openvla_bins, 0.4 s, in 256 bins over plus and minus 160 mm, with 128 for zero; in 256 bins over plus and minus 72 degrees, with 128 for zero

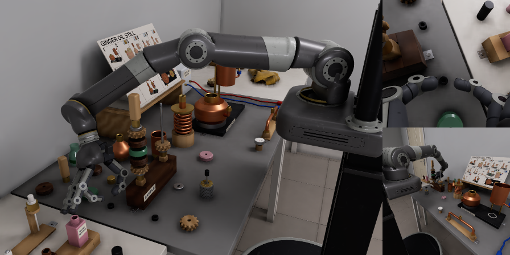R -249 211 1055, 32 95 0, -71 24 -66, 27, tips 0 -27 158, 30 124 157, 0 24 160, -30 125 157. Base. Camera 1477, 0 -90 -44

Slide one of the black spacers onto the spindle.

128 145 137 128 127 127 38 128 130 128 128 128 128 128 125 129 128 128 128 128 128 128
